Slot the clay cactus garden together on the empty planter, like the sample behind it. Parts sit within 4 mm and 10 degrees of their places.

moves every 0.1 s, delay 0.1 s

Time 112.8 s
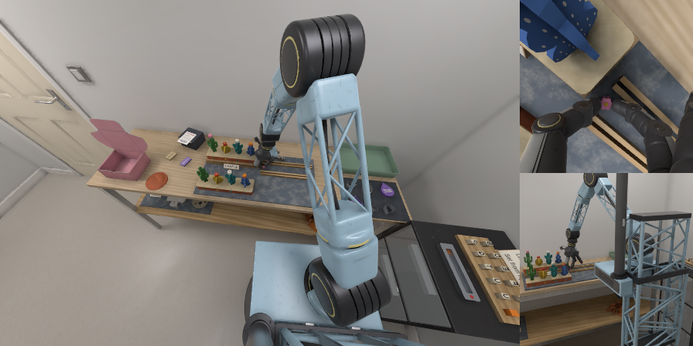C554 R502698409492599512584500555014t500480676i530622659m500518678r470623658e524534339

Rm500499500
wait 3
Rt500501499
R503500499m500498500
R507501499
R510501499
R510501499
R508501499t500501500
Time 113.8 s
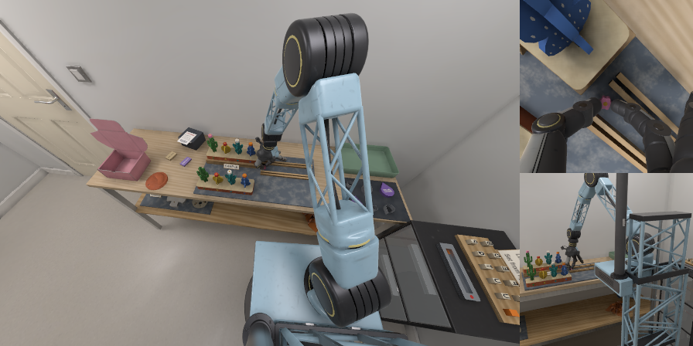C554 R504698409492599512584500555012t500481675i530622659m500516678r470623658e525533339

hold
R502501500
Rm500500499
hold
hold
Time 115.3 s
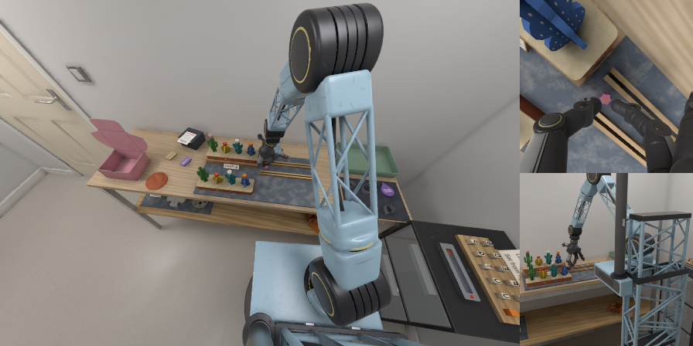C554 R507693409492599511584500554013t500481676i530622659m500517678r470623658e527530335

R499497501493518496500t500492500m500507500
R499503501491522496500t500490499m500510499
R500508501493518497500
R500509501496510499500m500505500
R500506500498504500500
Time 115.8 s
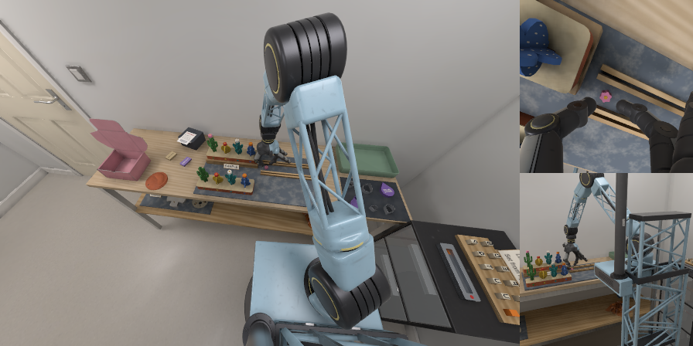C554 R506693409500600501597500525031t500472676i530622659m500526678r470623658e516534336

Rt500499500
hold
hold
R500507500
R500513500t500501500i500503498m500498500
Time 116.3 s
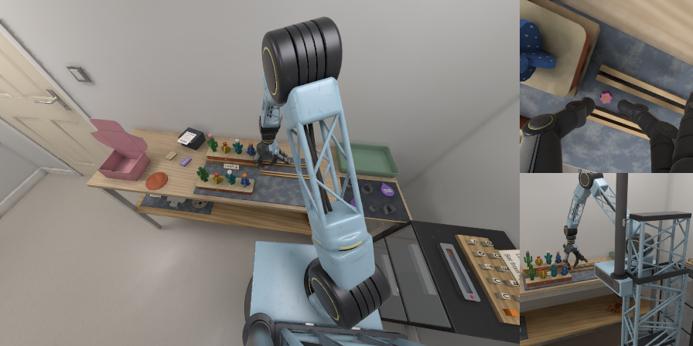C554 R506695409500600500597500523034t500470676i530622659m500528678r470623658e515535337

R500514501t500505500m500495500
R500510501t500508500m500495500
R500505500t500504500m500495500
R500502499t500504500m500495500
Rt500500501m500499500
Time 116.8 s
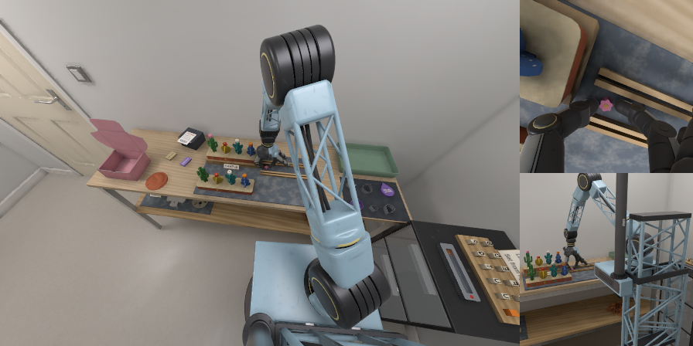C554 R506700409500600500597500523023t500476676i530624657m500522678r470623658e514538340

Rt500503499i500498502m500495498r500500499
Rt500507498i500493506m500491497r500496503
Rt500508497m500488496r500492506
R500499500i500492506m500490497r500492506
R500492500t500507498i500492506r500495504
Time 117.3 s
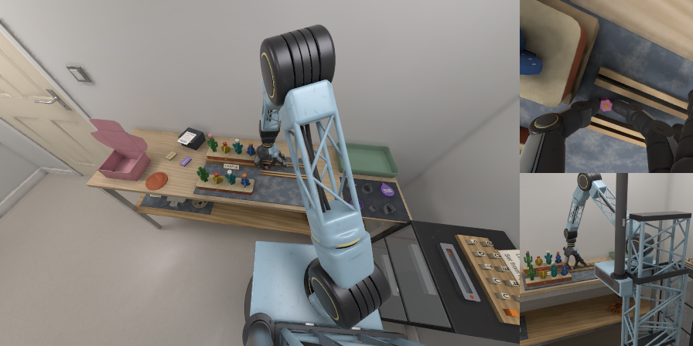C554 R506700409500600500597500523017t500478675i530619662m500518677r470614666e514538340

R497482499i500492506r500498501
R489470496500498500500i500492505r500499500
R479462493500496500500i500492505
R467460489500494500500i500492505r500495503
R459462487500492500500i500492505r500493504
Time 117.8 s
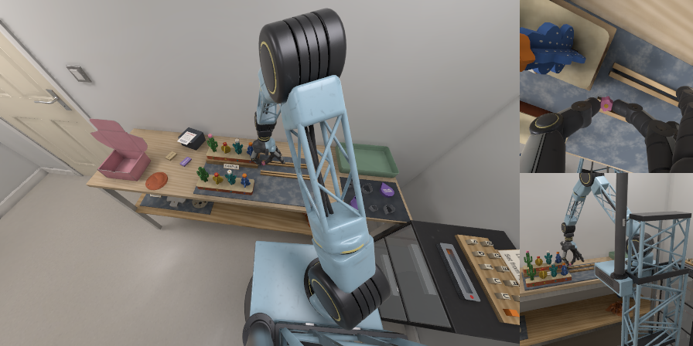C554 R500686407500600500596500527017t500479675i530607670m500519677r470608670e514532333

R453466485499491500500i500492505r500493504
R450470484499490500500
R448475483499490500500i500496502m500490496r500496502
R447477483500489501500
R446479483500489501500
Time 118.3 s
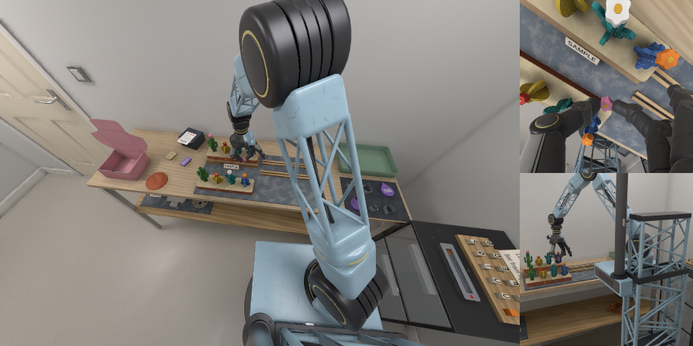C554 R473670398500600499590501544016t500479675i530598675m500519677r470600674e508525319

R446480483499489501500i500499500r500497501
R445483482499490501500
R444485482499490501500
R445487482500491500500i500498501m500490497r500498501
R447489483500493500500
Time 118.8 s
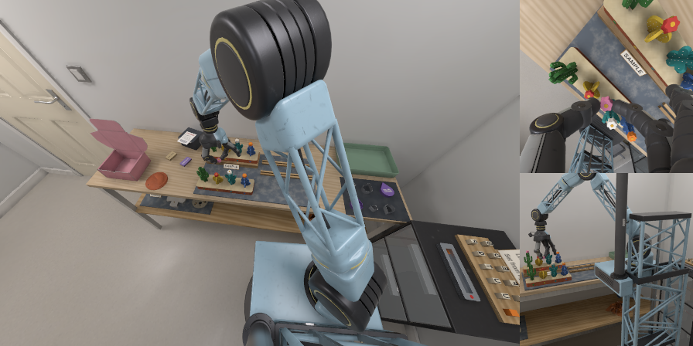C554 R443660388499600499580502561016t500479675i530596676m500518677r470596676e501524312

R453494485499495501500
R462499488499497501500
R477505493
R490509496
R498506499
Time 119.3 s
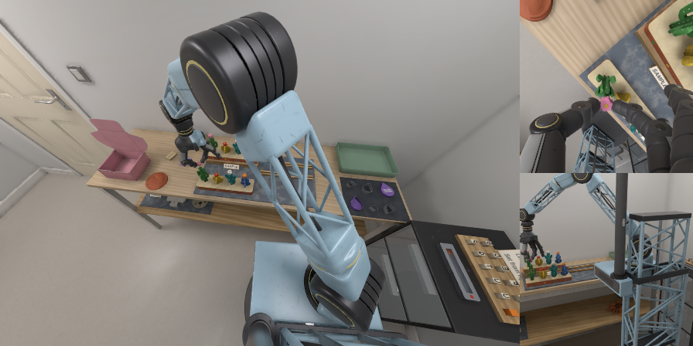C554 R424659381499600498575502566016t500479675i530594677m500518677r470595677e492529310

R500502500
hold
hold
hold
R500501500500501500500
R499503501500502500500
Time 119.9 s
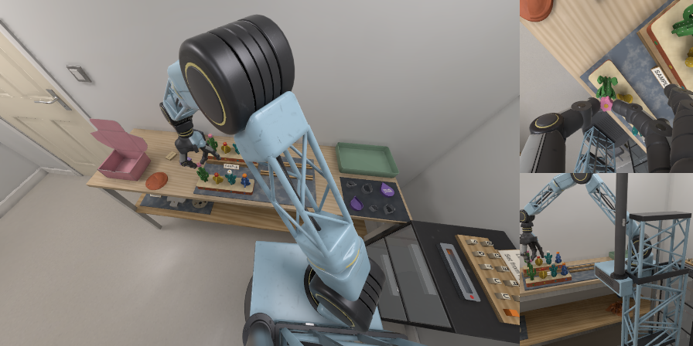C554 R423660381499600498575502566016t500479675i530594677m500518677r470595677e491529311

R499505501
R500506501
R501505500
R501505500
R500505499
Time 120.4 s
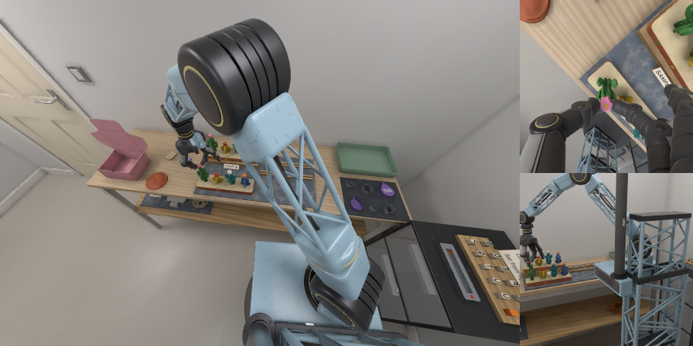C554 R423663381499600498577502564016t500479675i530594677m500518677r470595677e490531311

R500505499
R500503500
hold
R501500500
hold
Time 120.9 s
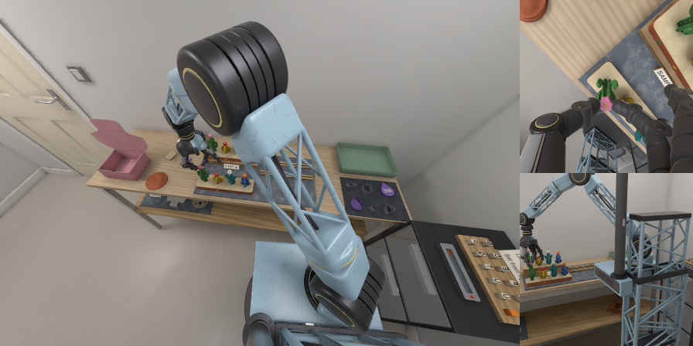C554 R423665381499600498577502564016t500479675i530594677m500518677r470595677e489531312

R500500500
Rt500503499m500494498
R500501500t500501500m500499500
Rt500499500m500501500
hold
Rt500499500m500501500
Rt500499500m500501500
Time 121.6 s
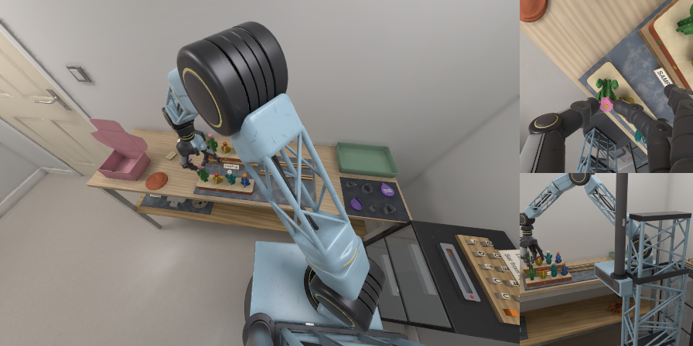C554 R423665381499600498577502564020t500477676i530594677m500520678r470595677e489531312

Rt500495500m500505500
Rt500492500i500515492m500508500r500515492
Rt500494500i500520488m500506500r500520488
R500499500t500496500i500521487m500504500r500521487
R500493500i500516489r500516489
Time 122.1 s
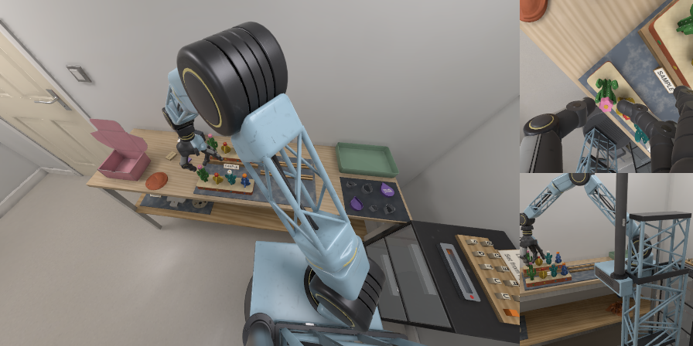C554 R423665381499600498577502564033t500471676i530609669m500527678r470609669e489531312

R500486499i500512491r500512491
R500475497r500507494
R500466494t500498500i500503497m500502500
R498464483501500500500t500495500i500503497m500505500r500502498
R497468471501500499500t500491500m500508500r500504496
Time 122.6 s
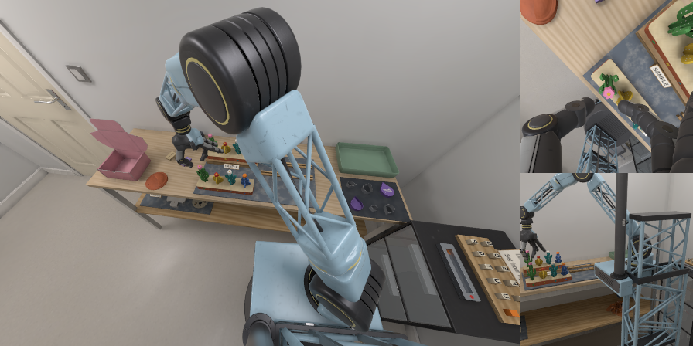C554 R423653379498600498577502564036t500469676i530622660m500529678r470621660e492527308

R496478466501500498500t500489500i500505496m500511500
R496488468t500488500m500512500
R497496477t500488500i500503497m500512500
R498499485500500499500t500487500m500512500
R499500492t500491500
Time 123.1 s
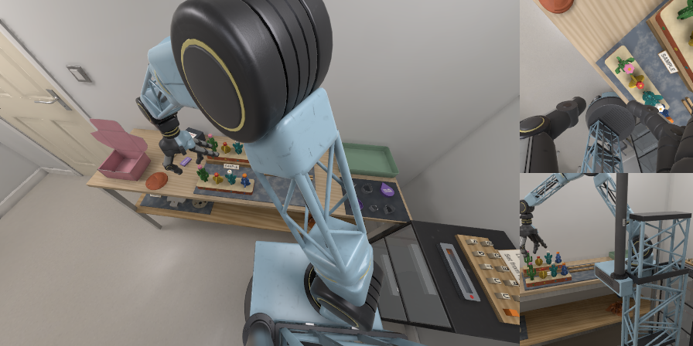C554 R421645364500600500577500564066t500455676i530625657m500544678r470622660e497520297

hold
hold
hold
hold
hold
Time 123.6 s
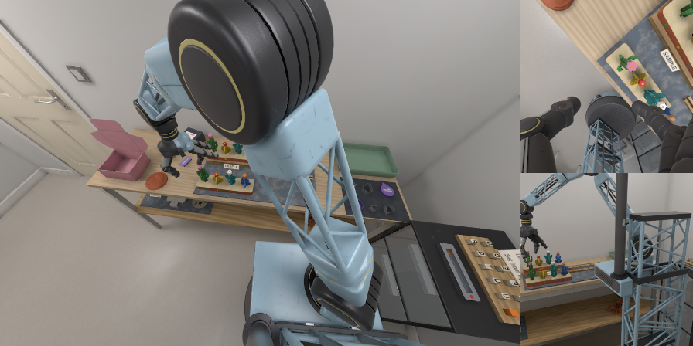C554 R421645362501600500577500564079t500448676i530625656m500550678r470622660e497520296

hold
hold
hold
hold
hold
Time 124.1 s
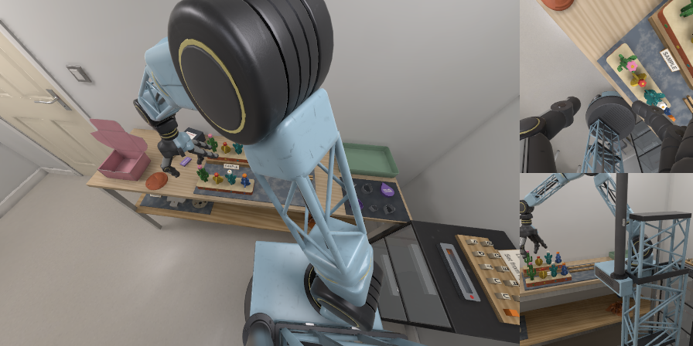C554 R421645362501600500577500564079t500448676i530625656m500550678r470622660e497520296

done
